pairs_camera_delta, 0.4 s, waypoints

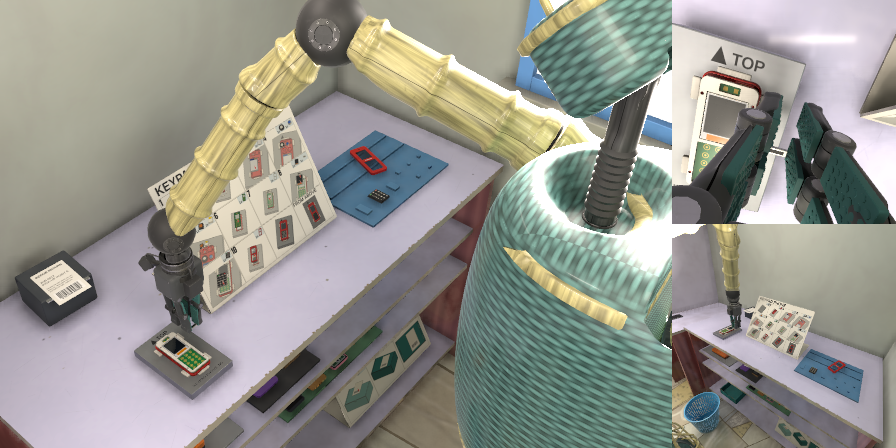R -302 186 1616, -1 75 66, 64 -50 58, 15. Camera 1264, 1 -76 -65

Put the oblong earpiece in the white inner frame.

position x=-50 y=+12 z=-11 rotation rx=+0.0 ry=-0.8 rz=-0.3 grip=-4
